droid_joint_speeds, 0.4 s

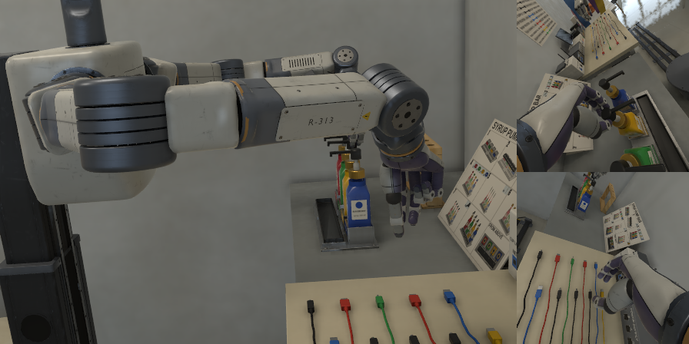R joints 101 63 -104 93 119 -57 -44, 559 -281 274, 0 -1 -100, 42 91 -1, 35, tips 14 21 124, 24 72 125, 6 72 125, -10 40 66, -22 39 60. L joints 75 60 -70 61 119 -87 -79, 571 415 243, -2 -5 -100, -18 98 -5, 15, tips 16 -30 124, 24 -63 126, 5 -57 124, -10 -43 56, -22 -42 51. Torso joints 722. Base. Camera 402 -1110 587, -5 96 -26, 100 3 -9

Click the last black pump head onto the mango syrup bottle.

[0.00, -0.01, 0.00, -0.01, 0.00, 0.00, 0.00, 0.63, 0.000, 0.000, 0.000, 0.000, 0.000, 0.000, 0.000, 0.000, 0.000, 0.000, 0.000, 0.000, 0.000, 0.000, 0.000, -0.04, -0.02, 0.00, -0.03, 0.00, 0.03, -0.04, 1.00, 0.001, -0.004, -0.002, 0.000, 0.002, -0.003, 0.000, 0.000, 0.000, 0.000, 0.000, 0.000, 0.000, 0.000, 0.000, 0.000, 0.000, 0.000, 0.000]
